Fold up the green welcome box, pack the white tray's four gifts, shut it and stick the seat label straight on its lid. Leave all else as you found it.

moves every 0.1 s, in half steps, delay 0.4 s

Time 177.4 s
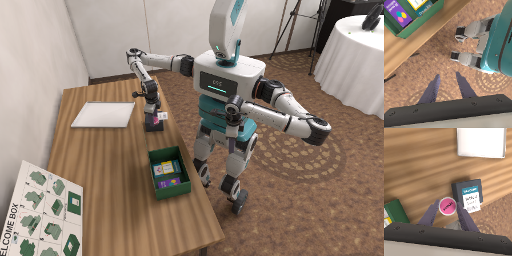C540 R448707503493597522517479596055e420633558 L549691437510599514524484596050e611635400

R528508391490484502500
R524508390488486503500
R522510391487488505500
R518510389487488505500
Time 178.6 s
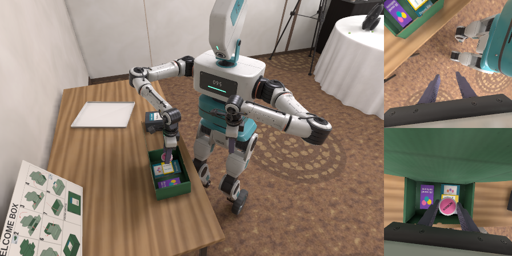C540 R470711434483598503480494598055e437631494 L549691437510599514524484596050e611634400

R500500487
R498500499497500501500
hold
R498500499
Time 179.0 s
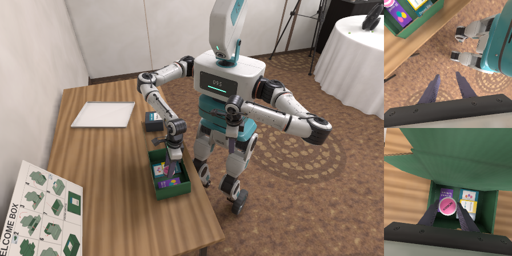C540 R473712416480598496472499596055e448633483 L549691437510599514524484596050e611634400

R498506499
R500534500
R500566500
R500578500
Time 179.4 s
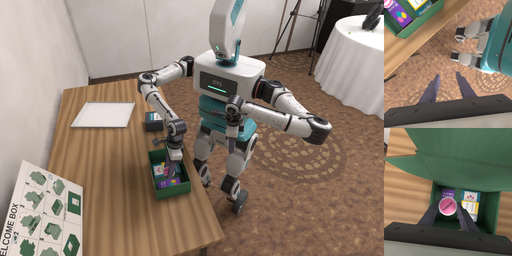C540 R473712415480598494472500596055e449633483 L549691437510598514524484596050e611634400

R500576500e507536495
R500556500498500499500
R500532500499500497515
R498514499501500498512
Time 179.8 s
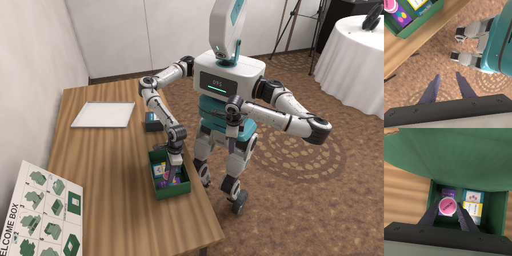C540 R473722415480598495472499596055e449638482 L549691437510598514524484596050e611634400

R500504500500500500500
hold
hold
hold
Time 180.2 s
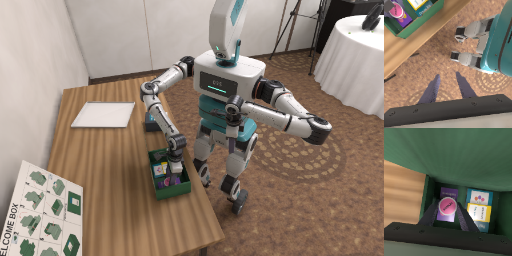C540 R473733415480598494472500596055e450644481 L549691437510598514524484596050e611634400

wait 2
R500472500
R500440500
R500414500
R500402504501498498500e492442507
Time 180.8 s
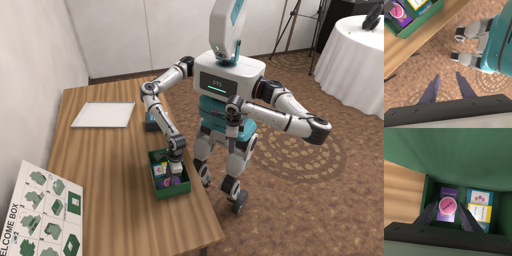C540 R473733415480598494472500596067e450644481 L549691437510598514524484596050e611634400

R500412522504486497500
R503432539504474495500
R503460548505468494500
R504480553507464495500
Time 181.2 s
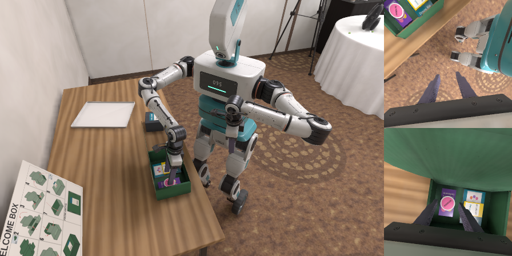C540 R473718415481598494472500596067e449639482 L549691437510598514524484596050e611634400

R504488553507462495500
R505488554508464493500
R504488555508464493500
R504488555506464492500
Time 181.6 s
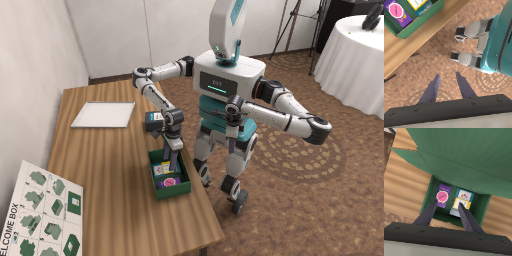C540 R474705424485599493453499588067e442629489 L549691437510598514524484596050e611634400

R504488555506464492500e476494537
R504490555507464495500
R504488555507464495500
R504488555506464492500
